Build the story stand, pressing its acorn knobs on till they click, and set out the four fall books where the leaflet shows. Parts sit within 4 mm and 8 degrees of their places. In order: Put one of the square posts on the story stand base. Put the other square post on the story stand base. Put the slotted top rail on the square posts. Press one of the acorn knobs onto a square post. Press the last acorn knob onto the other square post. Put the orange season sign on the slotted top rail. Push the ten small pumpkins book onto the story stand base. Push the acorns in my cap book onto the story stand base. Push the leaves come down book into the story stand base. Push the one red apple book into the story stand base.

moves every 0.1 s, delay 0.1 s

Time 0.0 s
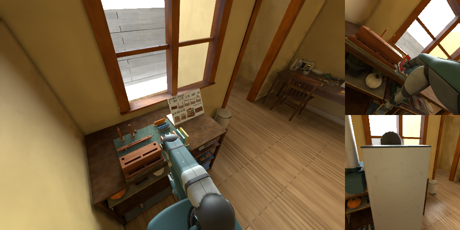C542 R500734336479588543471453583096t515488623i521606624m504606625e500638349 E480542

hold
Rm500498500
Ri498500500m500481499
Ri496500500m500456485
Ri495500500m501446462
Rm502460457
Ri498500500m502483470
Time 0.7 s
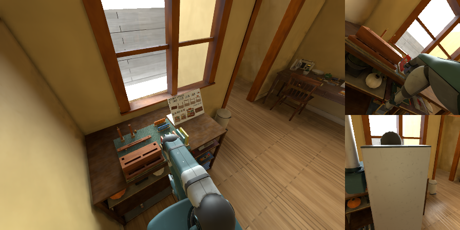C542 R500734336479588543471453583076t515488623i517605624m505552598e500638349 E480542

Rm501496488
Rm500499494
Rt500501500i500499500m500500495
R500495502t500512501i500489501
R501488504499501500500t500513501i500487501
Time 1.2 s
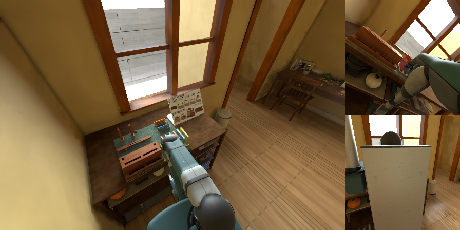C542 R500734336479588543471453583069t515489623i516604624m506543575e500638349 E480542

R501477510498502499500t500514501i500486501
R501464518498503499500t500513500i500486500
R500454529498504499500t500513500i500487500
R499450540497504498500t500513500i500488500
R498450549497505498500t500511500i500488500
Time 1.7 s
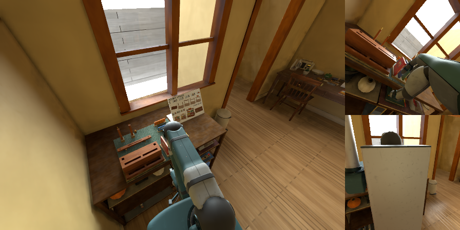C542 R501718346482590540474456586036t515511624i516580625m506544574e502618352 E480542

R499453554497505499500t500510500i500495500
R504454554497506499500t500503500i500496500
R512451551496507498500t501508499i501489498m500500499
R522448544496508498500t500502500i499498500m500500501
R531446538496510498500t501513497i501489497m500500499
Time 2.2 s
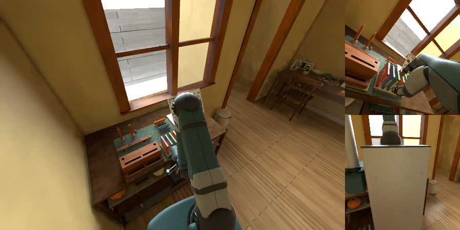C542 R503693372489593536482462591016t516524624i516566625m506543574e514572341 E480542

R539447530496511499500t499499500i499504501m500500501
R545449523495512499500
R550451514495513499500
R554453507495514499500
R557455498495514499500
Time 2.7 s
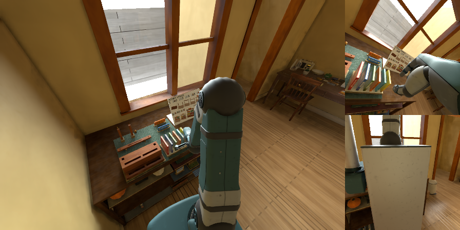C542 R524667384497595530501470595018t515524624i515570626m506543575e529544314 E480542

R559458490495515499500
R560461483495515499500
R561464477495516500500
R560467471494517500500
R559469466494517500500
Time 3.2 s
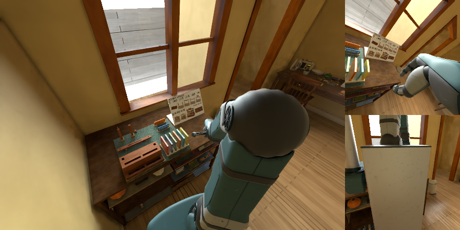C542 R553647376503598522526478594018t515524624i515570626m506543575e534535285 E480542

R558472462495517500500
R557474459495518501500
R559477460494519502500
R563479463494520502500
R566483466495520502500
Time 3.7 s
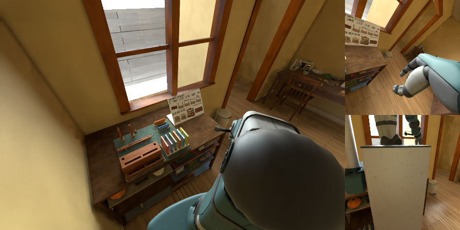C542 R580633358505599512555487583018t515524624i515570626m506543575e527534265 E480542

R568486467495519502500
R568489464495519502500
R567492459496519502500
R561495457497518502500
R553497459497516502500
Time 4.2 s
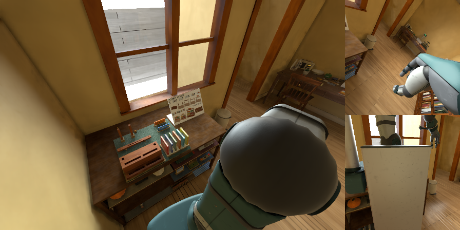C542 R611626340502600503580496560018t515524624i515570626m506543575e527534269 E480542

R541499467497512502500
R528500476498508501500
R517501485
R508501492
hold
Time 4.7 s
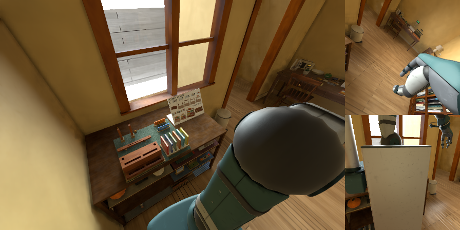C542 R626626328500600500588500547018t515524624i515570626m506543575e533534273 E480542

hold
R501500499500500500500
hold
R500501500
R500504500e500503500
R500509500e500508500
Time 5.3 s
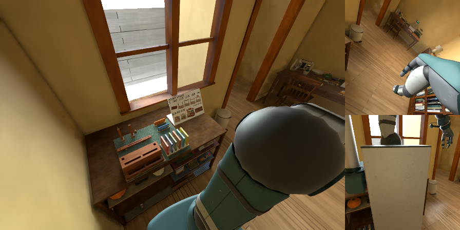C542 R626626328500600500588500547018t515524624i515570626m506543575e533534273 E480542

R500514500e500515500
R500519500e500520500
R500524500e501522500
R500527500e502522501
R500526500e502522501
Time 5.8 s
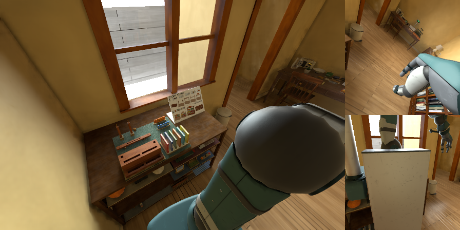C542 R626627328500600500588500547018t515524624i515570626m506543575e533533274 E480542

R500524500e501522500
R500522500e500522500
R500520500e499522500
R500520500e499522500
R500522500e500522500
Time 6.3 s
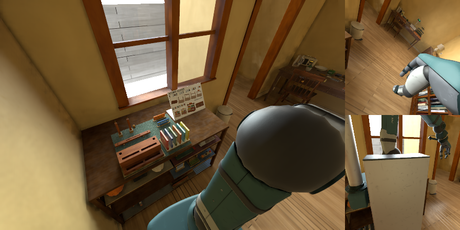C542 R626627328500600500588500547018t515524624i515570626m506543575e534533274 E480542

R500523500e501522500
R500522500e500522500
R500520500e500522500
R500521500e500522500
R500521500e500522500
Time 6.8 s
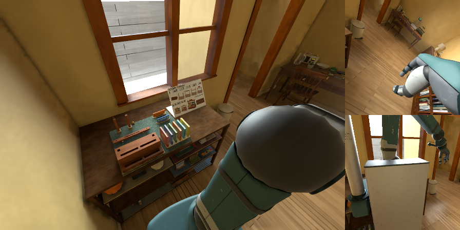C542 R626627328500600500588500547018t515524624i515570626m506543575e534533274 E480542

R500522500e500522500
R500521500e500522500
R500522500e500522500
R500522500e500522500
R500520500e499522500
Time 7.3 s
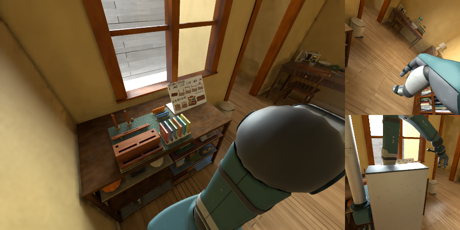C542 R626627328500600500588500547018t515524624i515570626m506543575e534533274 E480542

R500516500e497522499
R500511500e497517499
hold
hold
hold
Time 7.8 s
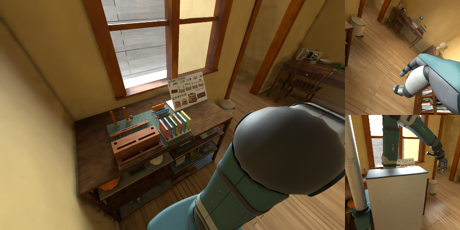C542 R626625328500600500588500547018t515524624i515570626m506543575e533534273 E480542

hold
hold
hold
B507500493
B520500479
R500501501 B535499462
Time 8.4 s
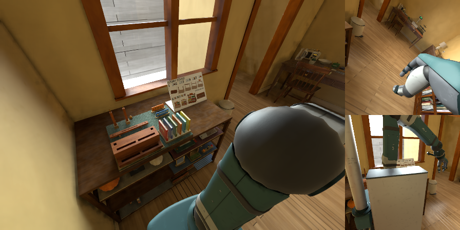C542 R626626328500600500588500547018t515524624i515570626m506543575e533534274 E480542

B548498448
B557497439
B562496434
R501500500 B562496433
B559497438
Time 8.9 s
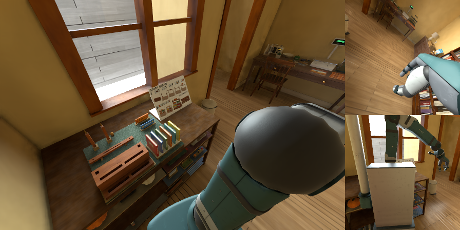C542 R626626328500600500588500547018t515524624i515570626m506543575e534534270 E480542

B551497447
B539498459
R501500498 B525499474
R500500498
B501500503
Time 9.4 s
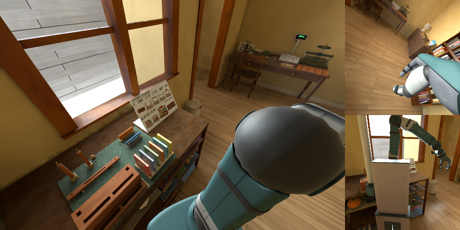C542 R627626327500600500588500547018t515524624i515570626m506543575e534534272 E480542

B498500511
R500500500 B499500517
B500500523
B500500529
R500500500 B500500535
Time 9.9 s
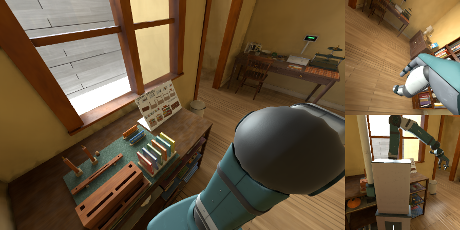C542 R626626328500600500588500547018t515524624i515570626m506543575e533534273 E480542

B500500542
B500500548
R499500501 B500500553
B500500557
B500500563
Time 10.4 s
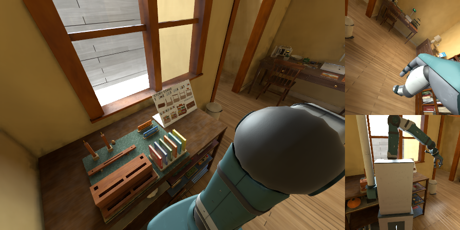C542 R626626328500600500588500548018t515524624i515570626m506543575e533534273 E480542

B500500568
B500500572
B500499576
B500499579
B500499582
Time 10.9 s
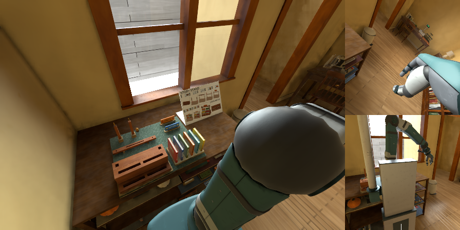C542 R626626328500600500588500548018t515524624i515570626m506543575e533534274 E480542

B500499585
B500499587
B500499589
R500500501 B500499590
B501499591
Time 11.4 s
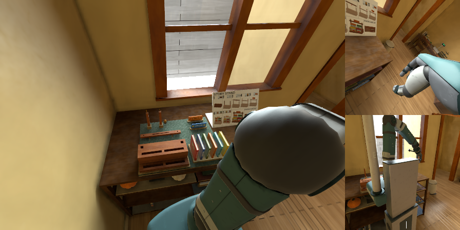C542 R626626328500600500588500548018t515524624i515570626m506543575e534534274 E480542

B501499591
B500499591
R499500500 B500499591
B500499589
B501499588
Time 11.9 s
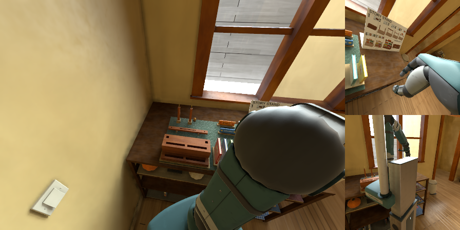C542 R626626328500600500588500548018t515524624i515570626m506543575e534534274 E480542

R500500501 B501499586
B501499583
B500499580
B500499576
B501499573
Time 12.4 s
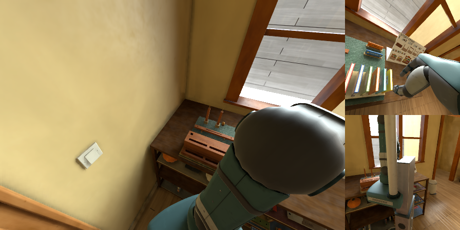C542 R626626328500600500588500548018t515524624i515570626m506543575e533534274 E480542

B501499568
B501499564
R500500500 B501499559
B501499554
B500499548
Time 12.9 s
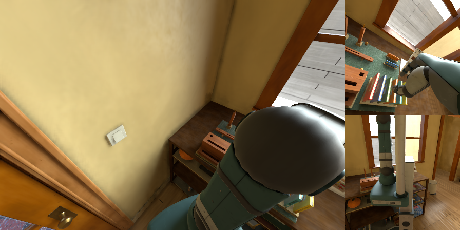C542 R626626328500600500588500548018t515524624i515570626m506543575e533534274 E480542

R500500500 B500499542
B501499536
B501499530
R500500501 B501499525
B500499518
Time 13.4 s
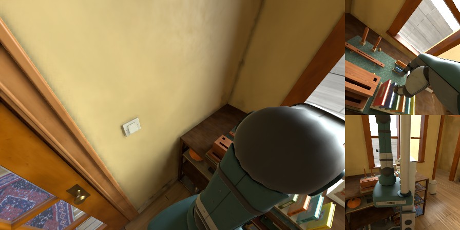C542 R626626328500600500588500548018t515524624i515570626m506543575e533534273 E480542

R501500499 B500499511
hold
hold
hold
B500500500 E492501
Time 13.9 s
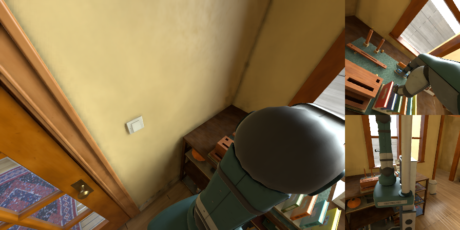C542 R626626328500600500588500547018t515524624i515570626m506543575e533534273 E480542

E470503
E436506
E402510
E376512
E365514
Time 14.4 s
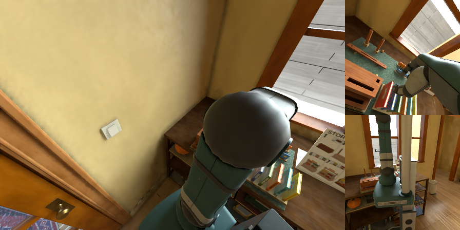C543 R604626351500600500577500564018t515524624i515570626m506543575e524533279 E468543

E370513
E392511
E428507
hold
hold
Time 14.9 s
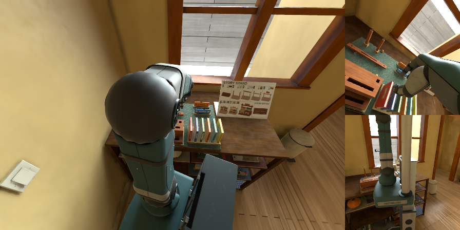C547 R512624389500600500524500597018t515524624i515570626m506543575e490532284 E432547

hold
hold
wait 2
R498502506
R495504514500499501500
R490507527500498501500
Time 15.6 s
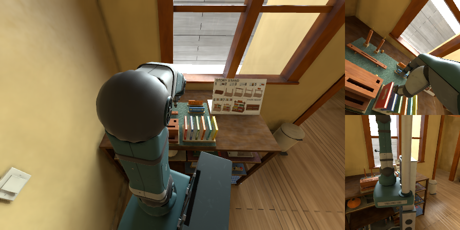C547 R506625391500600500520500598018t515524624i515570626m506543575e488532284 E430547

R486510538500496501500
R482513549501496501500
R479514555501496502500
R477515558501496502500
R476515559501497502500
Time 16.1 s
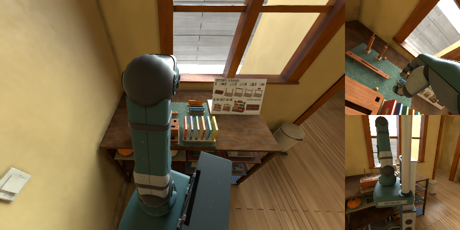C547 R498630413498600500514501599018t515524624i515570626m506543575e490535304 E430547

R476516559501497502500
R477516559502498502500
R477517558502498502500
R478518557
R478521557501498502500
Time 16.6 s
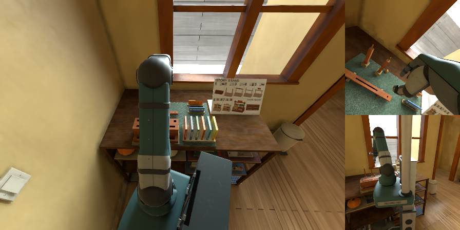C547 R487639443494600500510501600018t515524624i515570626m506543575e489548331 E430547

R479524555
R480526549502499502500
R484524541
R489518529
R493511518501500501500
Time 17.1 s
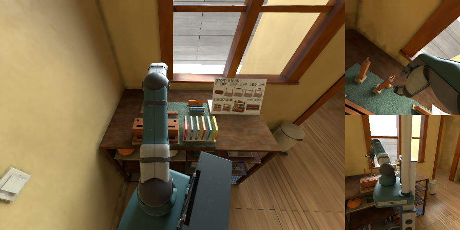C547 R478651467492600500508501600018t515524624i515570626m506543575e486571352 E430547

R496505509
hold
hold
hold
R500506500
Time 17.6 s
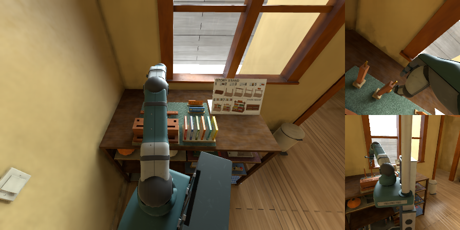C547 R476653471491600500508500600018t515524624i515570626m506543575e485577356 E430547

R500513500
R500521500
R499524500
R499523500
R499517500
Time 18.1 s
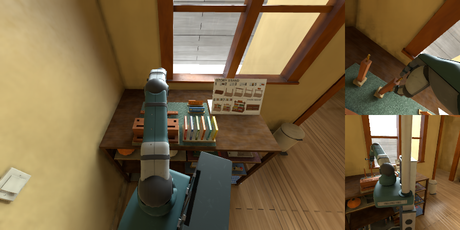C547 R476662471491600500508500600018t515524624i515570626m506543575e485580358 E430547

R500510500
hold
R500500500
Rt500505500i500494500
hold
Ri500494500
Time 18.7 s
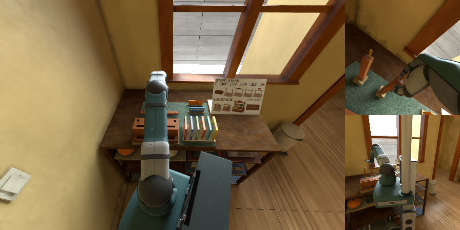C547 R476665471491600501508500600017t515525624i515569626m506543575e485582359 E430547

Rt500503501i500494500
Rt500503501i500494500
Rt500504500i501494500
Ri500497500
Rt500508497i501492497m500500499
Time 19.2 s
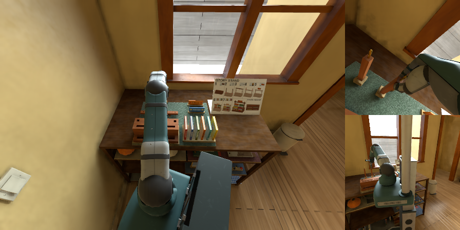C547 R476665471491600501508500600008t515529625i515561626m506543575e485582359 E430547

Rt501515495i502486494m500500497
Rt502520493i503481492
Rt502519494m500500497
Rm500500497
Rm500500497
Rm500500497
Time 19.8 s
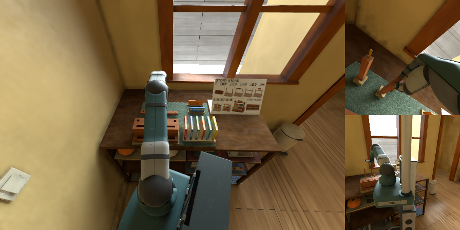C547 R476665471491600501508500600005t515531624i516558625m506544570e485582359 E430547

hold
R500499500m500500497
R500493500
R500485500m500500497
R500476499
R500471498m500500497
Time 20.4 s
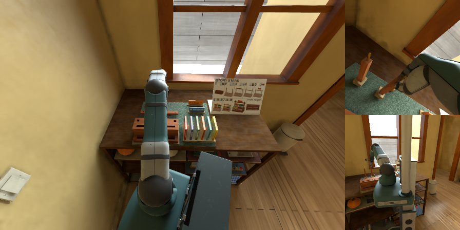C547 R476661471491600501508500600005t515531624i516559625m507544565e485581358 E430547

R498470493501500500500
R495473486502500501500
R490478471504501502500
R486483458505502504500
R483486450506502505500
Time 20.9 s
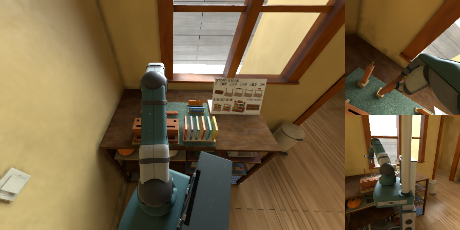C547 R473648463489599505509496600005t515531624i516559625m507544563e484568351 E430547

R482487449507502505500
R482488449507501505500
R482488449506501506500
R482488449506501506500
R482488449506500506500
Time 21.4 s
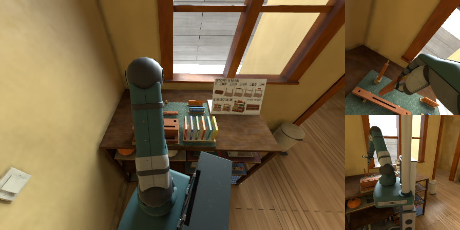C547 R464642437480596518513484598005t515531624i516559625m507544563e483547330 E430547

R481489449506500506500
R481491449506499507500
R481495449506499507500
R481499449505498507500
R481504452505498507500
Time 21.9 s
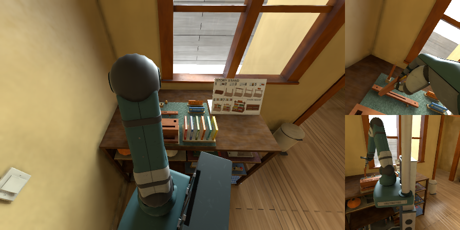C547 R456637412469591530515474595005t515531624i516559625m507544563e483537309 E430547

R483507457504498507500
R487507468503498505500
R491506480502498503500
R494503491
R497502497
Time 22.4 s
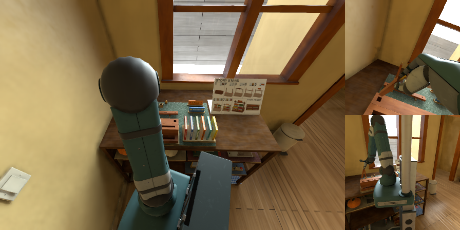C547 R449640395461586534514469594005t515531624i516559625m507544563e483534300 E430547

hold
R499500500
hold
hold
hold
hold
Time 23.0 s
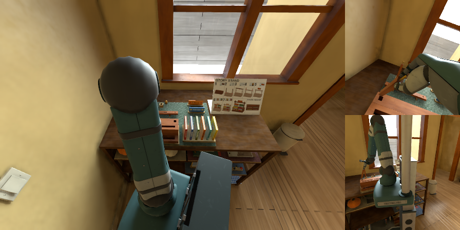C547 R449640395461586534514469594005t515531624i516559625m507544563e483534299 E430547

R499500500
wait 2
R500499500
R501502500
R503507499499501500500
R503510499
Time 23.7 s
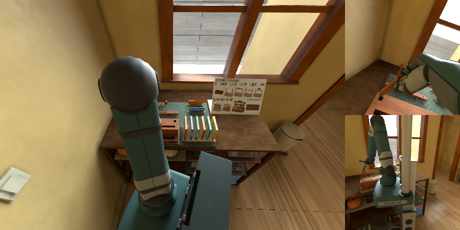C547 R449640395461586534514469594005t515531624i516559625m507544563e482534300 E430547

R502508500
R502505500
R504503499499500499500
R502501499498499497500
R498499500496497495500t503519494i503483493m500501500
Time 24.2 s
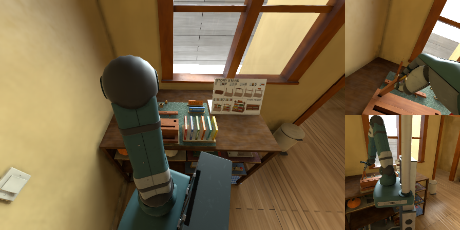C547 R450644394462587533514471595005t515531624i516559625m507544563e482535302 E430547

R493497505493496494500
R490496513490496493500
R491496518488497494500
R493498518489499496500
R493499517490500498500
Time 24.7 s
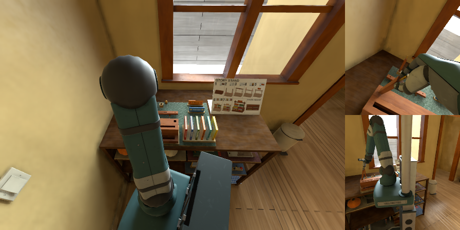C547 R447643399470594517506485599005t516531624i516558625m507545563e482535303 E430547

R490499515491500499500
R488499514492500499500
R487500512494500500500
R487500510496500500500
R486501508496500501500
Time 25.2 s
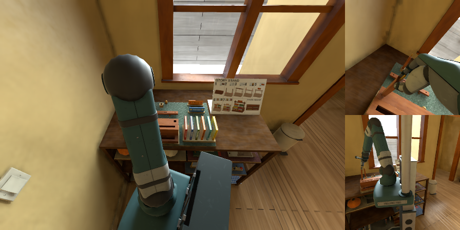C547 R442643405471596503506498600005t516531624i516558625m507545563e479537309 E430547

R489501505
R494501503
hold
hold
hold
R499506500
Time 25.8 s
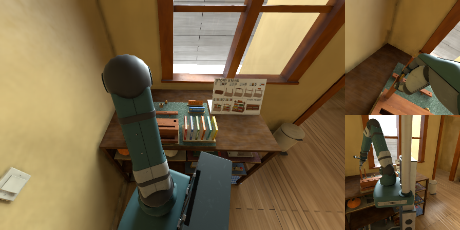C547 R438643408470596501506501600005t516531624i516559625m507545563e477539313 E430547

R499512500
R500515499
R500514500
R500509499
hold
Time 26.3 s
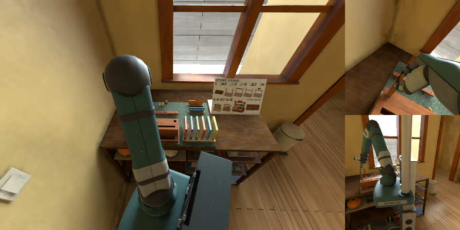C547 R438648407470596501506501600005t516531624i516559625m507545563e476540315 E430547

hold
R500500500
Rt501514496i502487496
Rt501505499i501496499
Rt500499500i500501500
Rt500497500i500503500
Rt500495500i499504500
